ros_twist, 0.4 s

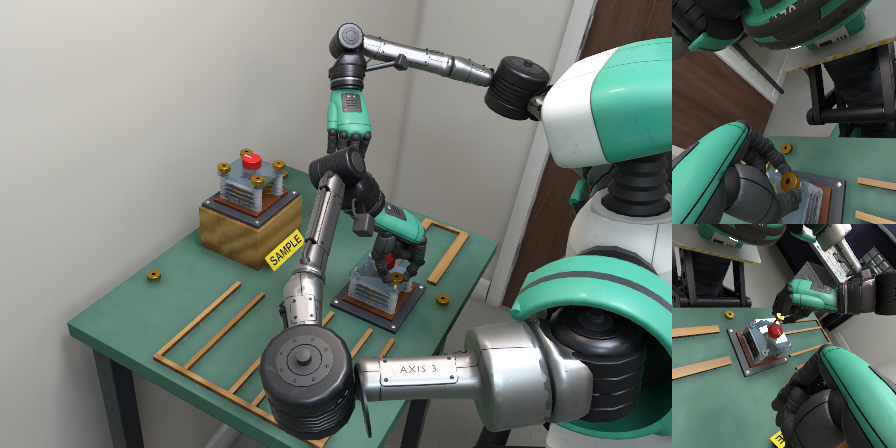R 532 -140 163, 0 0 -100, -61 79 0, 0, tips 21 44 80, 18 48 125, 6 44 74, -10 40 66, -23 39 60. L 365 15 91, -2 -4 -100, 77 63 -4, 7, tips 16 -31 124, 16 -62 125, 7 -45 63, -10 -42 56, -22 -41 51. Base. Camera 127 748 709, 36 -74 -57, -87 -48 8

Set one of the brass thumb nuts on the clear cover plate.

right_twist: {linear: {x: 0.000, y: 0.000, z: 0.000}, angular: {x: 0.00, y: 0.00, z: 0.00}}
right_gripper: {position: 0.000}
right_thumb: {thumb_x: 0.000, thumb_y: 0.000, thumb_z: 0.000}
right_index: {index_x: 0.000, index_y: 0.000, index_z: 0.000}
right_middle: {middle_x: 0.000, middle_y: 0.000, middle_z: 0.000}
right_ring: {ring_x: 0.000, ring_y: 0.000, ring_z: 0.000}
right_little: {little_x: 0.000, little_y: 0.000, little_z: 0.000}
left_twist: {linear: {x: -0.001, y: 0.002, z: -0.010}, angular: {x: 0.00, y: 0.00, z: 0.00}}
left_gripper: {position: 0.000}
left_thumb: {thumb_x: 0.000, thumb_y: 0.000, thumb_z: 0.000}
left_index: {index_x: 0.000, index_y: 0.000, index_z: 0.000}
left_middle: {middle_x: 0.000, middle_y: 0.000, middle_z: 0.000}
left_ring: {ring_x: 0.000, ring_y: 0.000, ring_z: 0.000}
left_little: {little_x: 0.000, little_y: 0.000, little_z: 0.000}
cmd_vel: {linear: {x: 0.000, y: 0.000}, angular: {z: 0.000}}
